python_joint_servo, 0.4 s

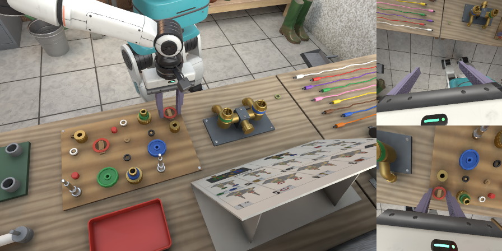R joints 107 52 -119 115 -87 71 -103, 407 -239 875, 0 0 -100, -28 -96 0, 45. L joints 144 50 -106 108 131 -105 59, 341 228 1179, 0 0 -100, 0 -100 0, 128. Torso joints 355. Base. Camera 771 -459 1429, -43 36 -83, 57 82 6
right.servo_j([1.866, 0.911, -2.084, 2.015, -1.523, 1.248, -1.806])
right.gripper.move(0.045)
left.servo_j([2.518, 0.872, -1.850, 1.890, 2.284, -1.824, 1.025])
left.gripper.move(0.128)
torso.move(0.355)
base.move(0.000, 0.000, 0.000)

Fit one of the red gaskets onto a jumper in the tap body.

right.servo_j([1.921, 0.898, -2.083, 2.011, -1.469, 1.273, -1.814])
right.gripper.move(0.035)
left.servo_j([2.518, 0.873, -1.850, 1.888, 2.284, -1.825, 1.024])
